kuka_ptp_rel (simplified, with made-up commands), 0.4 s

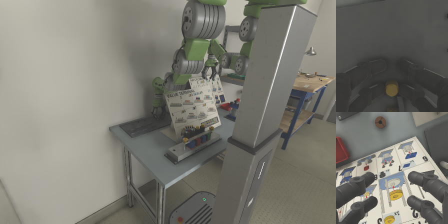R joints 31 -2 82 33 121 147 21, 481 -434 284, 0 0 -100, 35 94 0, 42, tips 19 -29 147, 18 29 147, -18 28 147, -18 -28 147. L joints -21 30 7 44 149 102 69, 544 16 24, -6 1 -100, 18 98 0, 15, tips 19 15 147, 18 -16 146, -18 -17 147, -18 17 146. Torso joints 832. Base. Camera -329 688 551, 69 -60 -40, -64 -77 4

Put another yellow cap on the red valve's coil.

R: PTP_REL {A1 0.02, A2 -0.07, A3 0.06, A4 0.04, A5 -0.02, A6 0.03, A7 -0.04}
R: GRIP(41.6)
L: PTP_REL {A1 -0.01, A2 -0.98, A3 1.04, A4 1.10, A5 -0.71, A6 1.55, A7 -0.68}
L: GRIP(0.0)
L: SET_thumb({thumb_x 0.0, thumb_y -9.8, thumb_z -3.4})
L: SET_index({index_x 0.0, index_y 13.3, index_z -5.3})
L: SET_middle({middle_x 0.0, middle_y 13.4, middle_z -5.1})
L: SET_ring({ring_x 0.0, ring_y -13.5, ring_z -5.2})
